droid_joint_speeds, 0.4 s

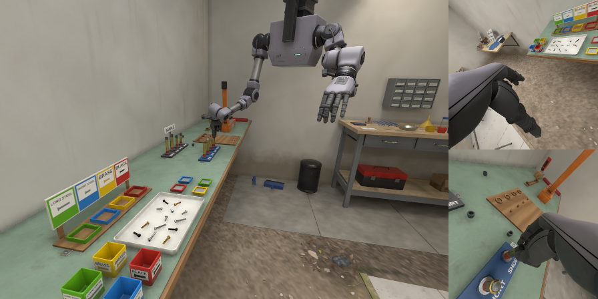R joints 6 3 68 -21 -103 140, 333 -382 90, 0 0 -100, -77 -64 0, 12, tips 15 33 124, 22 60 125, 5 60 125, -12 42 58, -27 39 53. L joints 25 25 91 25 -79 1, 592 425 353, 0 0 -100, -100 0 0, 96, tips 15 12 123, 26 -105 124, 5 -106 125, -16 -106 122, -40 -102 103. Torso joints 717. Base. Camera 1387 642 464, -72 -63 -31, -66 75 2

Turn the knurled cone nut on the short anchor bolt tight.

[-0.01, -0.01, 0.01, -0.05, 0.04, -0.06, 0.88, -0.004, -0.022, 0.006, 0.001, 0.014, 0.003, 0.000, 0.002, 0.001, 0.000, 0.000, 0.000, 0.000, 0.000, -0.002, 0.00, 0.00, 0.00, 0.00, 0.00, 0.00, 0.00, 0.000, 0.000, 0.000, 0.000, 0.000, 0.000, 0.000, 0.000, 0.000, 0.000, 0.000, 0.000, 0.000, 0.000, 0.000, 0.000, 0.000, 0.000, 0.000]
